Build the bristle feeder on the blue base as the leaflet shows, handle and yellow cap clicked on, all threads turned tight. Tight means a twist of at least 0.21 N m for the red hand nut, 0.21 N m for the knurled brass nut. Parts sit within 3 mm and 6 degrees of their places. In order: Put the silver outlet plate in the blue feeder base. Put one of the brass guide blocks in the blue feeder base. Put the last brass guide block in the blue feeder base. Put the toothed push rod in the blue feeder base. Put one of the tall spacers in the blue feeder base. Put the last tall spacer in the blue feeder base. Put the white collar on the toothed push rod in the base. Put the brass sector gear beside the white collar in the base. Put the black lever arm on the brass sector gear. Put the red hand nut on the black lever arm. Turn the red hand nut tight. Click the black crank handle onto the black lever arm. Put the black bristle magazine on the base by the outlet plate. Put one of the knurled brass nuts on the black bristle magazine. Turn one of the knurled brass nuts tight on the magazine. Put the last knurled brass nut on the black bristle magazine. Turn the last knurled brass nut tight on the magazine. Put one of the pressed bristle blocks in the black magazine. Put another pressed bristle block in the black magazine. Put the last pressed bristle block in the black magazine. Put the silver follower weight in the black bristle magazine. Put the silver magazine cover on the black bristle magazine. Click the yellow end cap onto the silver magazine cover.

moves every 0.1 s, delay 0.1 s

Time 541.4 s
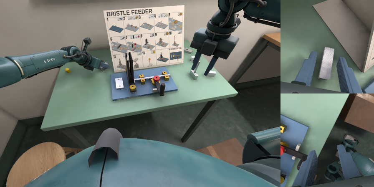C550 R552573335499600499577500436036e615526293 L447609393535571561586502449036e408547291 E488550

L500500500500500500464
hold
hold
hold
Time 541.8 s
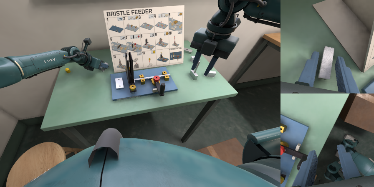C550 R552573335499600499577500436036e615526293 L447609393535571561586502449025e408547291 E488550

hold
hold
L500499500
L500491500
L500480500
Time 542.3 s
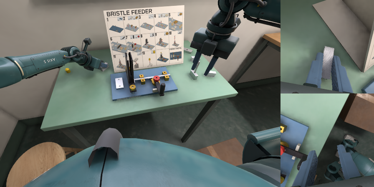C550 R552573335499600499577500436036e615526293 L447609393535571561586502449016e408547291 E488550

L501468499
Re500500500 L504461497499499500500e495467498
L507458495500497500500
L510458492500495500500
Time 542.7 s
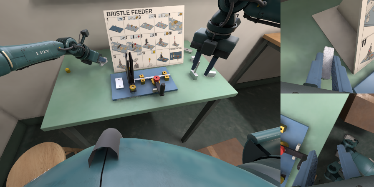C550 R552573335499600499577500436036e615526293 L447598393535571562586502449016e406538290 E488550

L513461488500493500500
L517464485499491500500
L523468480499489500500e514452493
L526471476499486500500e515458492
